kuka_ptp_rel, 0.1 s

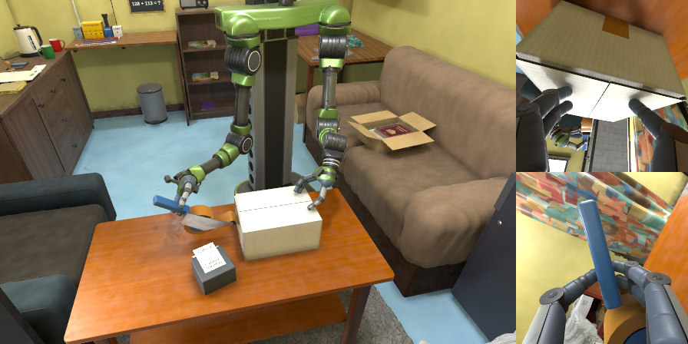R joints 61 3 90 125 -63 37, 492 -633 232, 91 -42 -2, -24 -47 -85, 16, tips 0 -11 144, 12 20 146, -12 24 145. L joints -30 22 93 10 -64 -136, 566 -182 169, -8 -64 -76, 100 -4 -7, 80, tips 0 47 146, 12 -50 146, -12 -50 146. Torso joints 388. Base. Camera 1362 -712 956, -75 32 -58, 40 92 -2

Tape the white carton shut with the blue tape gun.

R: PTP_REL {A1 -0.59, A2 -0.20, A3 3.15, A4 -3.03, A5 -1.98, A6 -2.05}
R: GRIP(1.1)
L: GRIP(83.3)
